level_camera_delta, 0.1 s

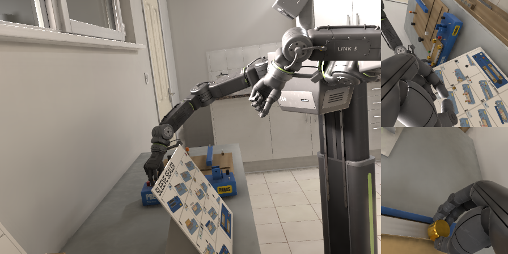R -184 450 1340, 0 100 -1, -47 -1 -88, 14, tips 5 26 104, 21 51 105, 5 54 105, -8 34 49, -18 33 44. L 162 167 919, -53 82 -22, 9 -21 -97, 0, tips 15 -31 91, 16 -48 92, 6 -37 62, -8 -34 56, -18 -33 50. Base. Camera 535, -2 18 98, 99 13 0

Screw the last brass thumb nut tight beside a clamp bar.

R500500500500518500486t515530486i497487495m499483492r500501499l500501499 L500500500500500500500t500500500i500500500m500500500r500500500l500500500 B500500500
